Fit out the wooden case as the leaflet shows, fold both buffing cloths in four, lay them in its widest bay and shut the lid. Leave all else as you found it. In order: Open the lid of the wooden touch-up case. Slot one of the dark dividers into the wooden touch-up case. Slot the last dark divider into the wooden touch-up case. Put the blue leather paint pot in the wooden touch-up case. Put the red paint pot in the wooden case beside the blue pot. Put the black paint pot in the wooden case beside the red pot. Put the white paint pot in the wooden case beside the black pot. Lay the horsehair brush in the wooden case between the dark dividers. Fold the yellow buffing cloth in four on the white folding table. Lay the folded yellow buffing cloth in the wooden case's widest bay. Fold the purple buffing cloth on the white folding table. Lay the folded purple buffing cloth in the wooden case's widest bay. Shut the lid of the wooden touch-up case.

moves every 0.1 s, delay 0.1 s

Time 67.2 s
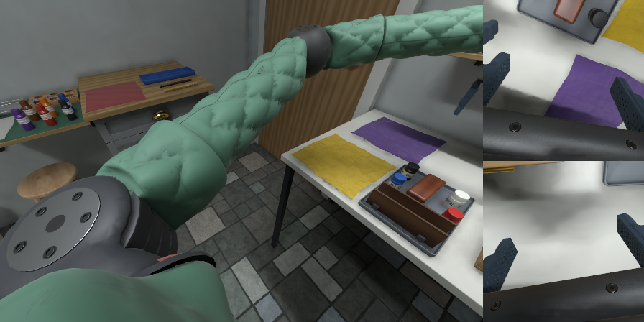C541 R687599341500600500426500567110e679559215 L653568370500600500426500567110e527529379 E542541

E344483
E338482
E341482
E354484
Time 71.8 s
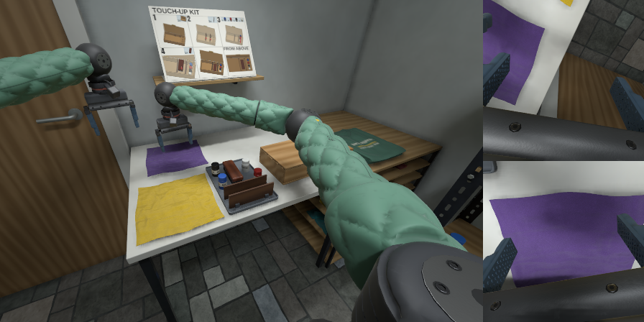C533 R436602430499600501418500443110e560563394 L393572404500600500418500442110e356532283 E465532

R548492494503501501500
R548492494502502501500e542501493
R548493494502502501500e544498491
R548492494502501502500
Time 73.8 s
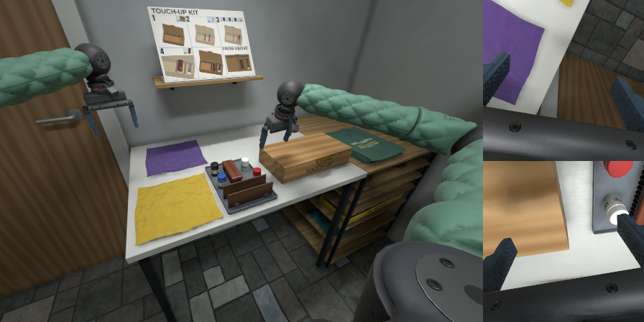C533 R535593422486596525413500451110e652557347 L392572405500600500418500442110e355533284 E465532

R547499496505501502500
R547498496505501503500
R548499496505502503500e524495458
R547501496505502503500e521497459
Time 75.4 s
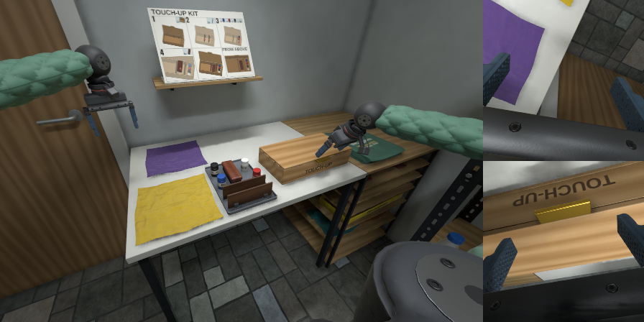C532 R589601419478587545410500456110e679552294 L391572405500600500418500442110e355533284 E465532

R499497498
R499496497
hold
hold
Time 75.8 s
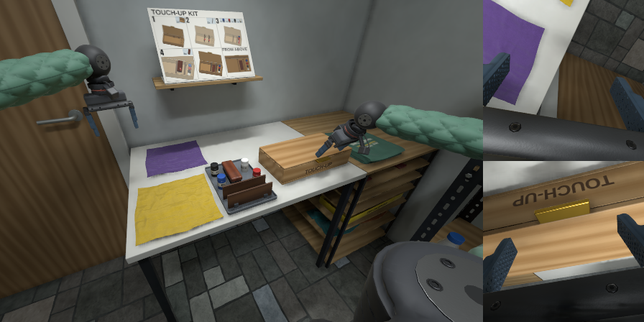C532 R589600418478587545410500456110e679552294 L391572405500600500418500442110e355533284 E465532

R499499499500500500495
R499503500
R498508501500500500496
R498514503
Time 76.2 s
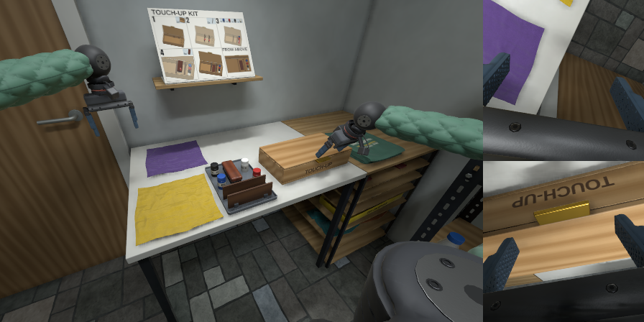C532 R588602419478587545410500456102e679552294 L391572405500600500418500442110e355533284 E465532

R498518504500500500496
R498519504e496503514
R498516503501500500496
R498511502
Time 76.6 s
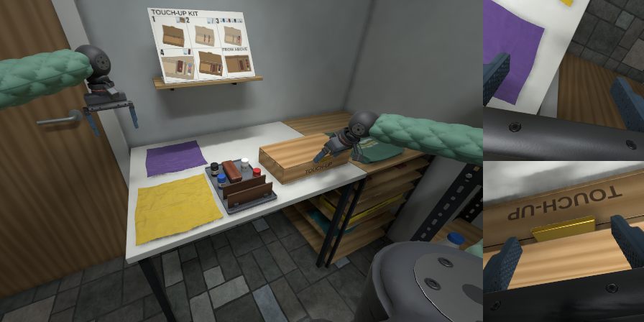C532 R587610421478587545410500456094e678552297 L391572405500600500418500442110e355533284 E465532

R499507501500500500496
hold
R499499499500500500496
hold
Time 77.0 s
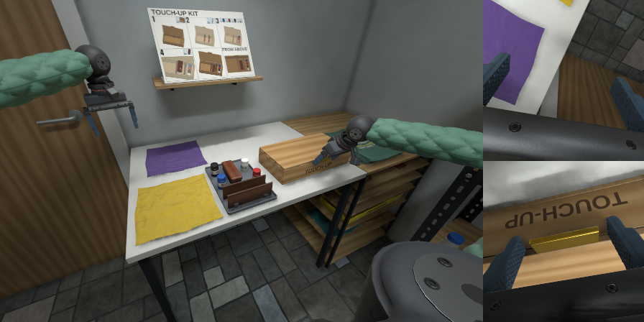C532 R587613422478587545410500456086e678552298 L391572405500600500418500442110e355533284 E465532

R499498498500500500496
hold
R500498499500500500496
hold
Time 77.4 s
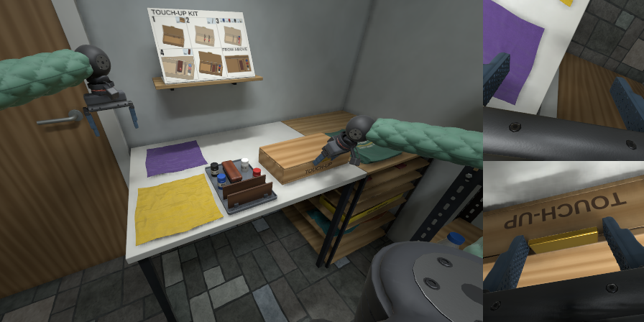C532 R587613422478587545410500456078e678552298 L391572405500600500418500442110e355533284 E465532

R500498499500500500496
hold
R500498499501500500496
hold
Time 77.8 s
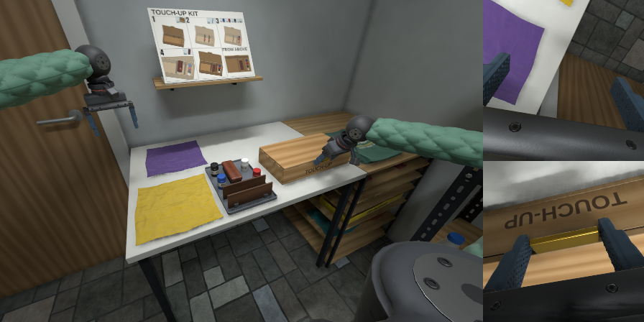C532 R587613422478587545410500456071e678552298 L391572405500600500418500442110e355533284 E465532

R500498498500500500496
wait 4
R500495499499500500500
R500492499497500499505
R500489499496500498500
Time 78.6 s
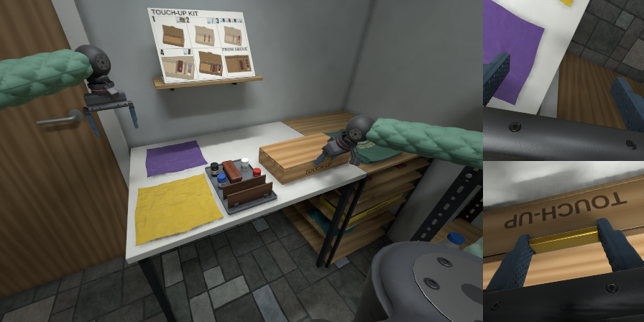C532 R587612422479587544410500456070e677552299 L391572405500600500418500442110e355533284 E465532

R499487499496500498500
R499484500495500498500
R499481500494500497500
R498477502492500496500
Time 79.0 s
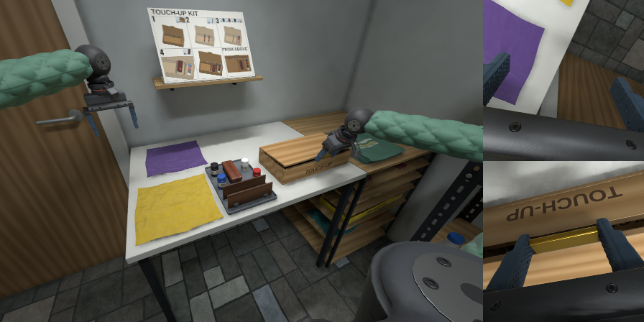C533 R587608421481591538410500456070e677552302 L391572405500600500418500442110e355533284 E465532

R497473504490500495500e488504533
R496471506489500494500e486505537
R496470507489500494500e484506539
R495471508491500496500
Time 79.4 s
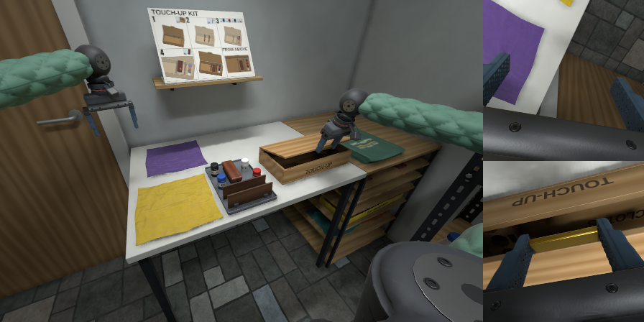C533 R586597423490597522410500456070e671553316 L391572405500600500418500442110e355533284 E465532

R495473508493500497500
R495479507496500498500
R496484505497500499500
R498491502
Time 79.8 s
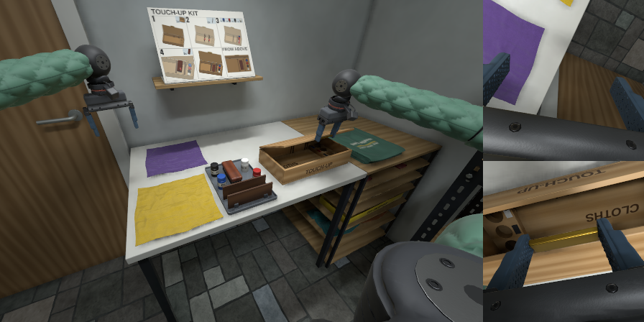C533 R584588426494599512410500456070e668554323 L392572405500600500418500442110e355533284 E465532

R499495500
hold
hold
R498491503499500499500
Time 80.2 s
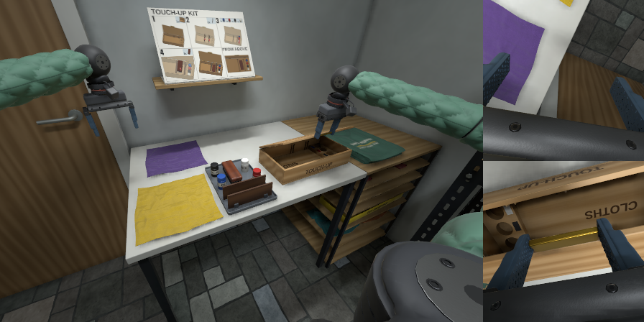C533 R584586427495599511410500456070e667554325 L391572405500600500418500442110e354533284 E465532

R496485507497500498500
R493479511495500498500
R491476514494500497500
R490474518495499497500
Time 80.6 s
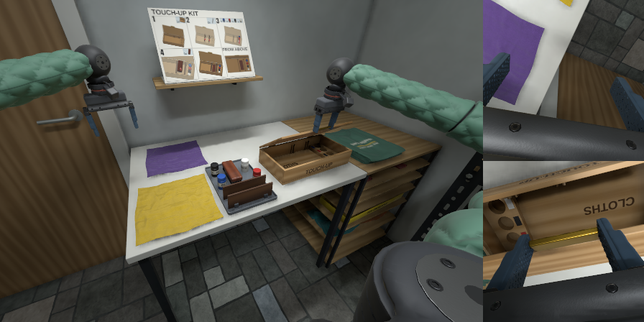C533 R582579432498600503410500456070e661555335 L391572405500600500418500442110e355533284 E465532

R489475520497500498500
R488475522499500499500
R487477523500500500500
R487479524
